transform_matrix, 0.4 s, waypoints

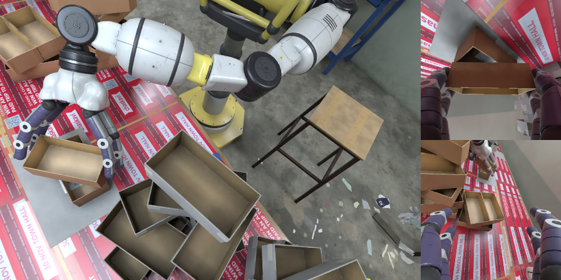R 616 -667 258, 62 55 -56, 79 -45 43, 202, tips 29 -117 235, 29 116 235, -29 116 235, -29 -116 235. L 966 -95 106, 66 25 -71, -35 94 0, 202, tips 30 119 234, 29 -117 235, -29 -116 235, -29 115 235. Camera 1055 262 762, -47 -8 -88, -48 86 18
right matrix: 0.016 0.787 0.616 0.616 0.706 -0.445 0.550 -0.667 0.708 0.426 -0.563 0.258; gripper: 0.202; thumb: 0.029 -0.117 0.235; index: 0.029 0.116 0.235; middle: -0.029 0.116 0.235; ring: -0.029 -0.116 0.235
left matrix: -0.663 -0.346 0.664 0.966 -0.244 0.938 0.245 -0.095 -0.708 0.001 -0.706 0.106; gripper: 0.202; thumb: 0.030 0.119 0.234; index: 0.029 -0.117 0.235; middle: -0.029 -0.116 0.235; ring: -0.029 0.115 0.235

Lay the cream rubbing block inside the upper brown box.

left matrix: -0.663 -0.346 0.664 0.922 -0.245 0.938 0.245 -0.112 -0.708 0.000 -0.707 0.178; thumb: 0.030 0.117 0.234; index: 0.029 -0.117 0.234; ring: -0.029 0.116 0.235
